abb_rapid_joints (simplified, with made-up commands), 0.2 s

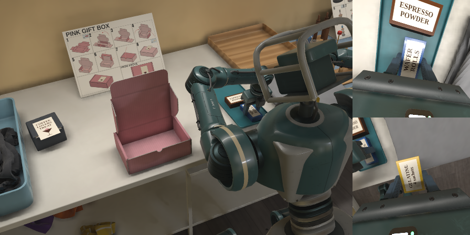R joints 98 78 -76 139 -86 97 -114, 332 -278 923, 25 -2 -97, -8 -100 1, 54. L joints 103 -8 -110 79 91 -70 88, 460 -116 805, 26 0 -96, 0 -100 0, 48. Torso joints 263. Base. Camera -624 611 1823, 73 -27 -63, -38 -93 -4
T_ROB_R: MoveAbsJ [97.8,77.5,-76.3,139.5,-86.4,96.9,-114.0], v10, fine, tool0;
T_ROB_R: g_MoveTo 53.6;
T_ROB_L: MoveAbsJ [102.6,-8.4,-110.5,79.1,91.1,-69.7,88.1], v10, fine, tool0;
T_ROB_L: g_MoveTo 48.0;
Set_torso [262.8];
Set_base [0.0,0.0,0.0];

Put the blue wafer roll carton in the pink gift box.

T_ROB_R: g_MoveTo 43.8;
T_ROB_L: MoveAbsJ [102.7,-8.4,-110.3,79.1,91.2,-69.9,88.1], v10, fine, tool0;
T_ROB_L: g_MoveTo 38.0;
Set_base [-0.1,0.2,0.0];
